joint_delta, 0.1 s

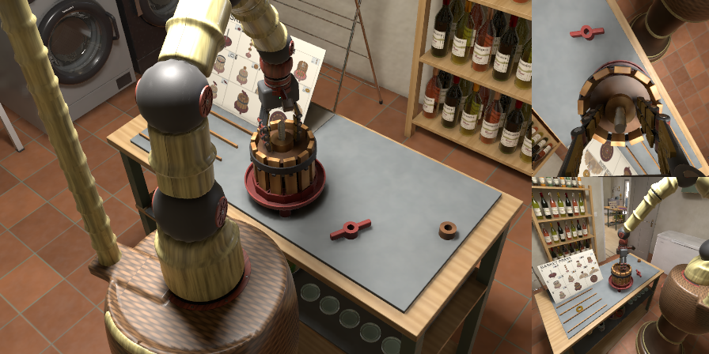R joints -12 6 50 88 0 36 -36, 533 105 210, -1 0 -100, -74 67 0, 69. Torso joints 410. Base. Camera -533 -540 1315, 59 39 -71, 49 -87 -7

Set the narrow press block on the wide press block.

R501483494509503510497491 B500500500
